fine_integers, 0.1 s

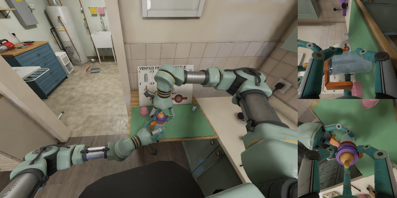R 439 -174 152, -1 2 -100, 28 -96 -2, 54, tips 0 -36 146, 32 16 146, -30 16 146. L 420 -173 72, 36 -93 -13, -51 -7 -86, 59, tips 0 31 145, 23 -8 144, -49 -27 146. Base. Camera 108 -22 593, 73 -19 -66, -25 -97 0
43949,-17382,15180,-30918,-4492,134,5389,0,-3566,14604,3155,1624,14562,-2965,1600,14599,41958,-17329,7206,9830,-20640,20028,5864,0,3139,14476,2336,-812,14404,-4904,-2672,14648,0,0,0

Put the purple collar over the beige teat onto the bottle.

43820,-17429,14938,-30930,-4485,197,3906,100,-1336,13801,642,-80,13447,-765,199,13697,41998,-17270,7232,9853,-20587,20057,4364,0,2735,14391,1141,-1009,14008,-3090,-1505,14450,-3,0,4
